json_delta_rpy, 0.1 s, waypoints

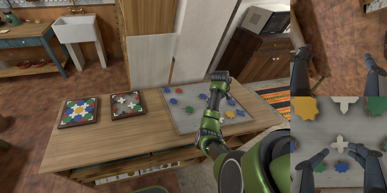R 546 -590 858, -1 2 -100, -9 100 2, 46, tips 0 -33 146, 12 31 147, -12 31 147. L 166 491 651, 13 42 -90, -27 -85 -44, 126, tips 0 75 145, 12 -74 147, -12 -74 146. Base. Head -12 47. Camera 110 -18 1499, 66 -14 -73, -21 -98 0

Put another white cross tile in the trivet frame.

{"right": {"position": {"x": -2.0, "y": 0.4, "z": -8.0}, "thumb": {"thumb_x": 0.0, "thumb_y": -0.1, "thumb_z": 0.0}, "index": {"index_x": 0.0, "index_y": -0.1, "index_z": -0.1}, "middle": {"middle_x": 0.0, "middle_y": 0.1, "middle_z": -0.1}}, "left": {"position": {"x": 0.0, "y": 0.8, "z": -0.6}, "rotation": {"roll": 0.5, "pitch": -0.4, "yaw": 0.0}, "grip": 0.99, "thumb": {"thumb_x": 0.0, "thumb_y": 0.2, "thumb_z": -0.1}, "index": {"index_x": 0.0, "index_y": 0.2, "index_z": -0.7}, "middle": {"middle_x": 0.0, "middle_y": -0.1, "middle_z": -0.3}}, "base": {"forward": 0.1, "left": 0.0, "turn_left": 0.0}, "head": {"pan": 0.3, "tilt": 0.0}}
